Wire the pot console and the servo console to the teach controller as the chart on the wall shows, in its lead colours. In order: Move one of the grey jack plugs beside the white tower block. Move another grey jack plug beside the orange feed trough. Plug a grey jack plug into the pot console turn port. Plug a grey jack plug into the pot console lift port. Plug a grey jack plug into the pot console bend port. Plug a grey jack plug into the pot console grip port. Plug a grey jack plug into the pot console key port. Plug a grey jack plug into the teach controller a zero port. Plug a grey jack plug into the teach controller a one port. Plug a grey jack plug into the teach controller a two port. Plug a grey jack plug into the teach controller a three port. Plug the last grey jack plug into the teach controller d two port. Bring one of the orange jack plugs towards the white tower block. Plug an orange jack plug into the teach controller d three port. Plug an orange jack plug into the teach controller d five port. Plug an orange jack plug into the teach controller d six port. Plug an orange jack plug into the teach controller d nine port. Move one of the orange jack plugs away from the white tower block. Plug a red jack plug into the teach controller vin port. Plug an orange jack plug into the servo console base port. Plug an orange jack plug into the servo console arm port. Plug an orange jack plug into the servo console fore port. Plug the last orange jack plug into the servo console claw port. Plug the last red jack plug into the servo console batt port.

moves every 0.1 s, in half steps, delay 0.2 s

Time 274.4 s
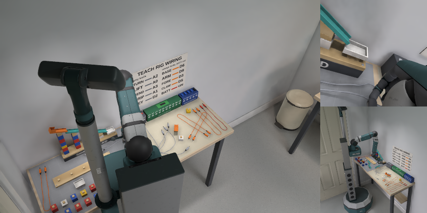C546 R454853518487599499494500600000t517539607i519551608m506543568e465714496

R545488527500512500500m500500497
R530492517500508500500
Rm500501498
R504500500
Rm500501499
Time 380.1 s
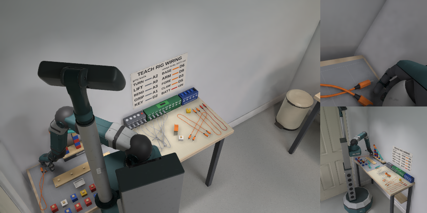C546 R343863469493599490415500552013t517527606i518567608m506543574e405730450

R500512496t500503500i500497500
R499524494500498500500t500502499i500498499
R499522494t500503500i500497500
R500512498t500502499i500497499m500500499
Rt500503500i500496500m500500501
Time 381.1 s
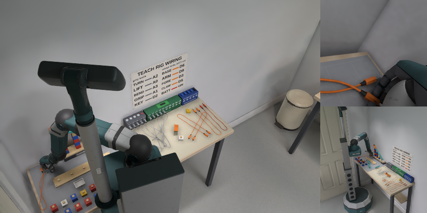C546 R343867468493599490414500552003t517533607i518559608m506543574e404733450

R500500500500500500500t501502498i501497498m500500499
Rt501508495i502492494m500500497
Rt502513492i503487491
R500496500t501510494i502490494m500500497
R500488500t501509496i502490496m500500497
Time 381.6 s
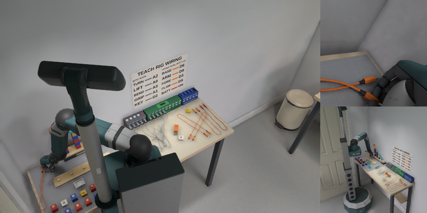C546 R344867469493599490415500552000t518536605i519556607m506543572e404733450

R500464498t501508497i501491496m500500497
R502440496498500498500t501507497i500492496m500500497
R503416490495498490500t501507497m500500497
R504402481494496483500i502493496m500500497
R505392471491494477500t501506497i501493496m500500497
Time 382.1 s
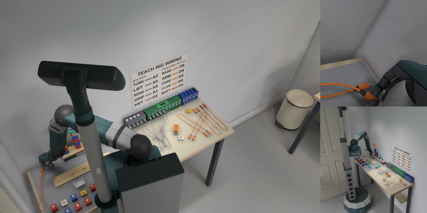C546 R344853467497599488414504551000t518535605i519556608m506543567e406722449

R506390465489494471500m500500497
R506388461489494469500m500501498
R506386459488494467500i501494496m500501498
R508388459488494467500
R508388459490492467500
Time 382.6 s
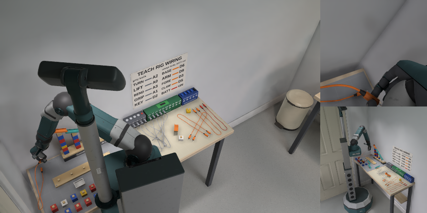C546 R347824458523595480416530545000t518535605i519556608m506544563e413699442

R506386461491492469500
R506386463491494471500
R506384465493494475500
R507384469494494479500
R505384473496494482500
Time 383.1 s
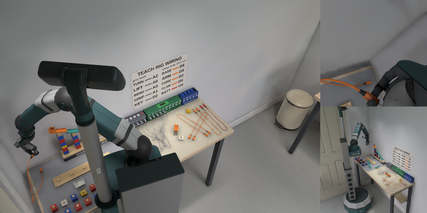C546 R349797449544586475423551538000t518535605i519556607m506544563e420686435

R505382475496494484500
R504380479
R504380481499496494500t500506498m500501500
R504380483500496496500
R504380485
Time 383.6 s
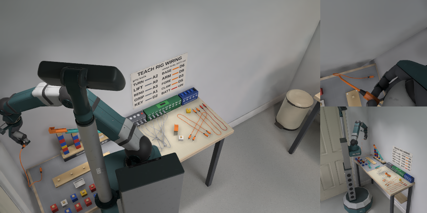C546 R351763442554581475426559533000t518535606i519556607m506545563e428677430

R504380485500498498500t501506498
R504380485500496498500
R504380485
R504382485500498498500
R506384485500498498500
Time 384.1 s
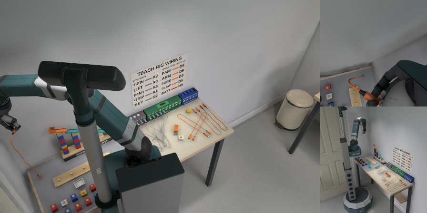C546 R352735439555580477426559531001t518535606i519556607m506545563e434672428

R505386487500496498500
R505402489
R503426492
R502458496
hold
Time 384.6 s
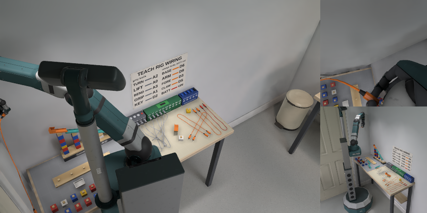C546 R353708436555580478426560530001t518535606i519556607m506545563e432673427

hold
hold
hold
hold
hold
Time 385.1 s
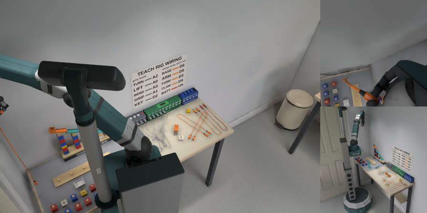C546 R353706435556580478426560530001t518535606i519556607m506545563e431674427

hold
hold
hold
hold
hold
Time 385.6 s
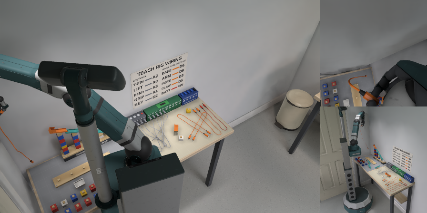C546 R353706435556580478426560530001t518535606i519556607m506545563e431674427

hold
hold
hold
hold
R522500520500504500500
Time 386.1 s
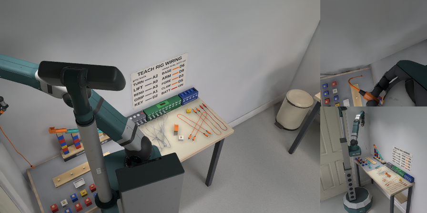C546 R353706435556580478426560530001t518535606i519556607m506545563e431674427

R545500541500508500500
R569500565500514500500
R580502576500520502500
R585504581500522500500
R587504581500522500500
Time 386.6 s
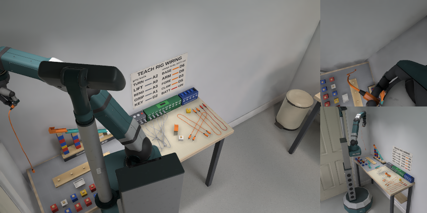C546 R368707449552580471430560539001t518535606i519556607m506545563e444666429

R589502579500524500500
R593502577500524500500
R594502574500526500500
R596504572500526500500
R598504568500528500500
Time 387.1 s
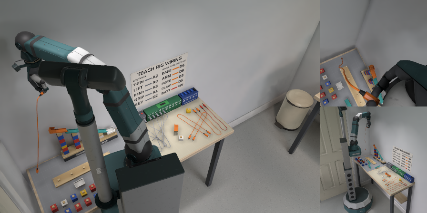C546 R389708467546580461439560552001t518535606i519556607m506545563e462659430

R601504564500528500500
R603504561500528500500
R605504557500530500500
R608504555500532500500
R610504551500532500500
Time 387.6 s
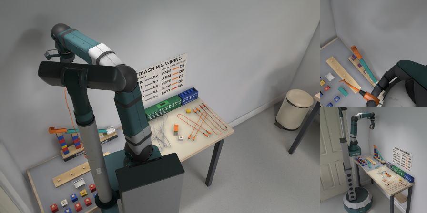C546 R418709484532580449457560568001t518535606i519556607m506545563e475657426

R612504546500532500500
R613504542500534500500
R615504540500536500500
R616504536498536500500
R616504532498534500500
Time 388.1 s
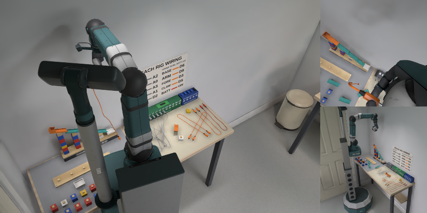C546 R447711495515580442480560578001t518535606i519556607m506545563e481656421

R617504526500534500500
R615504520500536500500
R614506514500536500500
R611506508500534500500
R609504502500532500500t501507496i501495498
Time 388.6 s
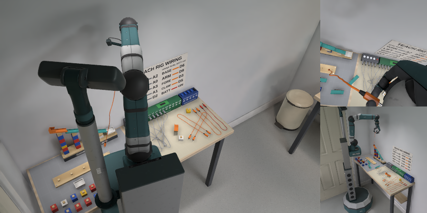C546 R477712499495580440506561579001t518535606i519556607m506545563e483656419

R602504495500530500500
R597504488502530500500
R590504478502528500500
R581502469500528500500
R572502460500526500500
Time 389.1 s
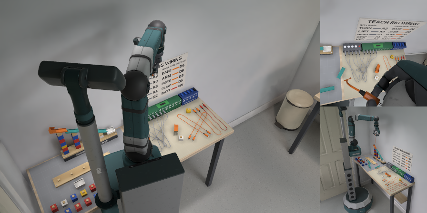C546 R502714496479580444528560575000t518535606i519556608m506545563e483656417

R564504455500522500500
R553502454500520500500
R545502453500520500500
R539502454500520500500
R535502452500520500500
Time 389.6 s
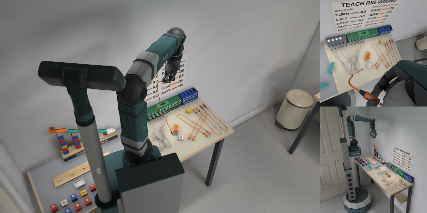C546 R516715484467580449543560567000t518535606i519556608m506545563e480656412

R531500454500518500500
R528502461500516500500
R516500476
R505500491
hold
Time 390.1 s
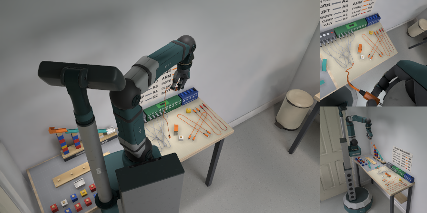C546 R522715475461580454551560561000t518535605i519556608m506545563e476657408

Rt500506498i501493497
hold
hold
hold
hold
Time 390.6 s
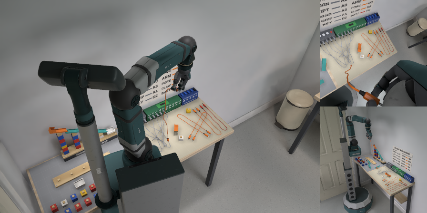C546 R522715475461580454551560561001t518535606i519556608m506545563e476657408

hold
hold
hold
hold
hold
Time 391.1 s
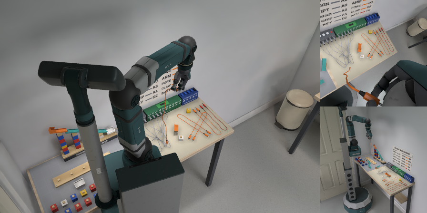C546 R522715475461580454551560561001t518535606i519556608m506545563e476657408

hold
hold
hold
hold
hold
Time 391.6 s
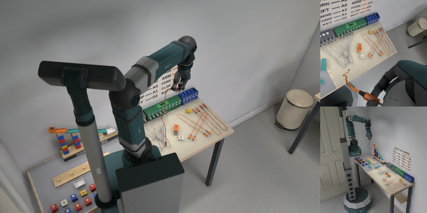C546 R522715475461580454551560561001t518535606i519556608m506545563e476657408

hold
hold
hold
hold
hold
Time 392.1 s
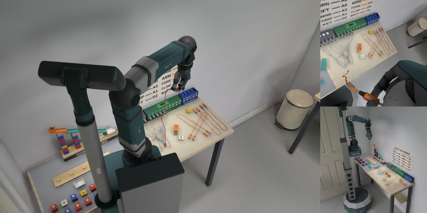C546 R522715475461580454551560561001t518535606i519556608m506545563e476657408

hold
hold
hold
hold
hold
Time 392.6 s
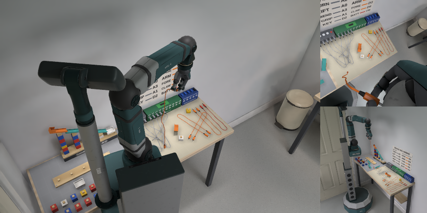C546 R522715475461580454551560561001t518535606i519556608m506545563e476657408

hold
hold
hold
hold
hold
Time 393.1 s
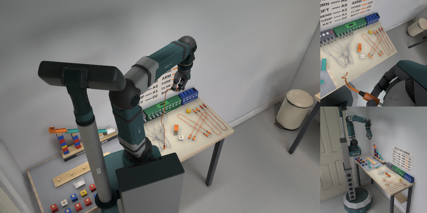C546 R522715475461580454551560561001t518535606i519556608m506545563e476657408

Rt501506497i502493495
hold
hold
hold
hold
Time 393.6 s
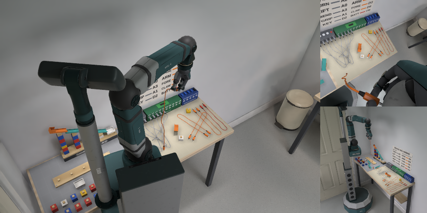C546 R522715475461580454551560561001t518535606i520555607m506545563e476657408

hold
hold
hold
hold
hold
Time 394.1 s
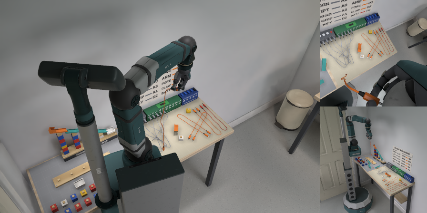C546 R522715475461580454551560561001t518535606i520555607m506545563e476657408

hold
hold
hold
R502522496
R501544492
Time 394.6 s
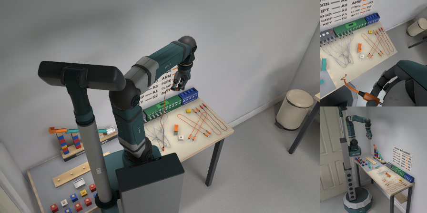C546 R522715475461580454551560561001t518535606i520555607m506545563e476657408

R501556488500502500500
R499556488
R499556490
R499554494
R500550500
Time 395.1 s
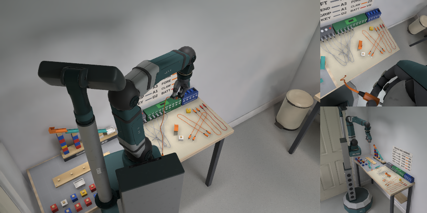C546 R522729472461580454552560561001t518535606i520555607m506545563e475657408

R499544510
R499540524
R498538536
R497536545
R495538549
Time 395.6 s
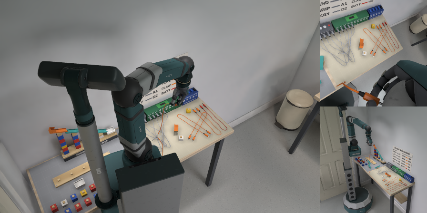C546 R522740476461579454551561561001t518535606i520555607m506545563e479656412

R487546550
R479556550t502506497i500494497
R471564547
R467570546
R465570546
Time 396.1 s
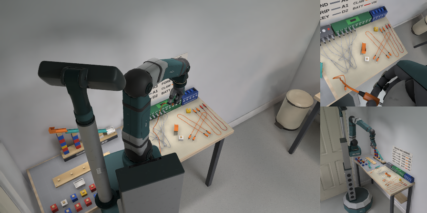C546 R518753489461579454551561561001t519534606i519555607m506545563e486656424

R465570546
R465572546
R465572546
R465572546
R467572548
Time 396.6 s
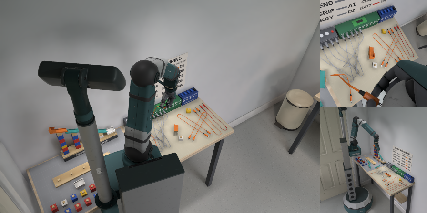C546 R508772501461579453551561560001t519534606i519555607m506545563e492659440

R471572547
R473574549
R473574549
R477574549
R491576545
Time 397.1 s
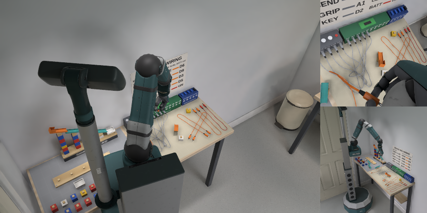C546 R501791514461579453551561560001t519534606i519555607m506545563e494668460

R508578541
R528576535
R543574526504500500500
R547574509510500497500
R546576493517498494500
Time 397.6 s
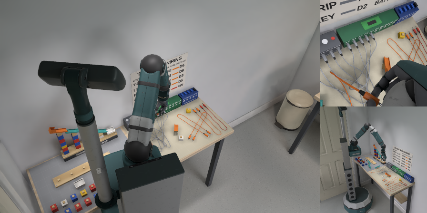C546 R504811524461580454552561561001t519534606i519555607m506545563e499681477

R542576477525496491500
R536574464531496489500
R534574456533496484500
R533572454534496482500
R533574454532496480500
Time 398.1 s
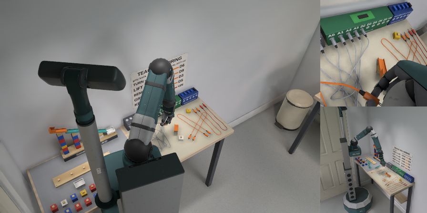C546 R515832519469591471554542573001t519534606i519555607m506545563e507690481

R535574452530496481500
R533574452530496479500
R531572454528498479500
R530566461520502482500t499507497
R528558465515504486500
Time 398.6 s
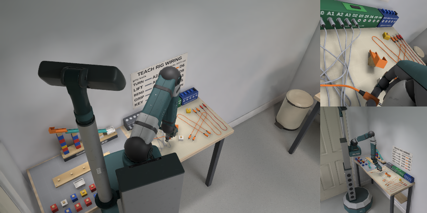C546 R523851509487599495556511582001t519534606i519555607m506545563e518708488

R527548471507506493500
R523540473504508498500
R522536478502508498500
R520534478500508500500
R513520487
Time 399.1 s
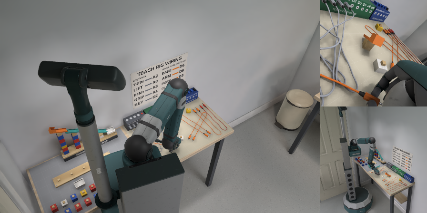C546 R529864502493600503561502579001t517535606i519555607m506545563e527724489

R505506493500502500500
R502500498
hold
hold
hold
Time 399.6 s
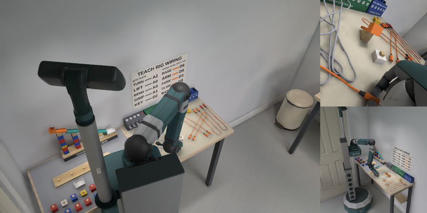C546 R531866500493600503563502578001t517535606i519555607m506545563e529727488

Rt501506498
Rt501503499i501497499
Rt500499500i500501500
Rt500498500i500502500
Rt500496500i499504500
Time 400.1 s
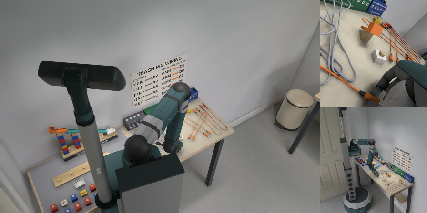C546 R531866500493600503563502578002t518534606i519557608m506545563e529727488

Rt499493500i498510499m500499503
Rt499492501m500498507
Rt500497500i499506500m500498507
Rm500499507
R500484500m500500505
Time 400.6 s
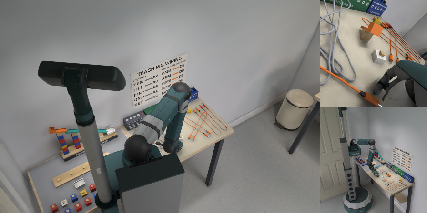C546 R531866500493600503563502578014t517526607i517567607m506543570e529727488

R502460500
R496438500500502502500
R482426500499504508500
R456434501498510518500m500500501
R424458500495518529500
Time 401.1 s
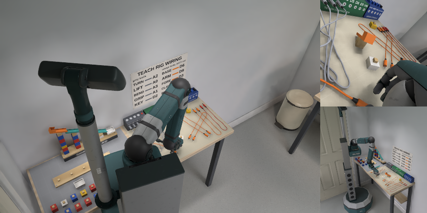C546 R530855500491600503564504577013t518527606i517567608m506543574e527715486

R403476500492522535500
R396482501488522536500
R392482501484522534500
R392482502483522530500
R390480502481520526500
